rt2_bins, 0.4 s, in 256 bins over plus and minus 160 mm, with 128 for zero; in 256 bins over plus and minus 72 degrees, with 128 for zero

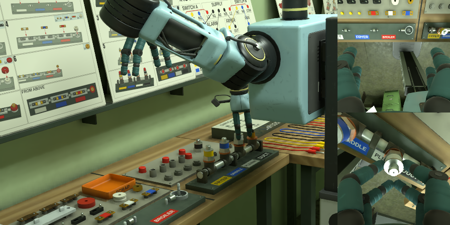R 344 -245 103, -7 -4 -100, 55 -84 0, 23, tips 18 -20 131, 19 20 131, -19 7 128, -19 -7 128. L 358 202 389, 0 0 -100, 0 -100 0, 112, tips 19 66 131, 19 -66 131, -19 -66 131, -19 66 131. Base. Camera -544 1279 597, 60 -77 -23, -79 -60 -5

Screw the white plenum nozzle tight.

0 128 137 128 128 128 63 237 128 126 129 128 130 128 128 130 129 128 126 129 128 128 128 128 128 128 0 128 128 128 128 128 128 128 128 128 128 128 128 128 128 128
